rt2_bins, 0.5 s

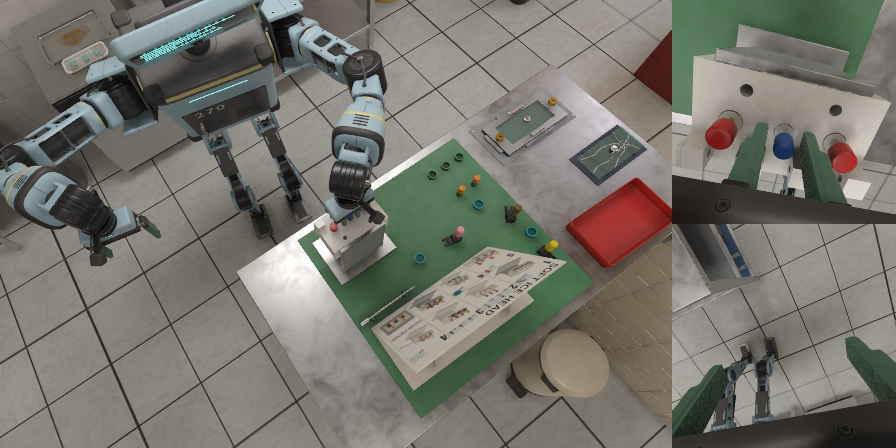R 482 -329 278, 0 0 -100, 0 -100 0, 110. L 617 185 217, -2 -1 -100, 19 -98 0, 30. Base. Camera 1001 43 1180, -37 10 -93, 40 92 -6

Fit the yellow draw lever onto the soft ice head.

0 128 128 128 128 128 128 0 151 169 165 126 111 77 166 128 128 128
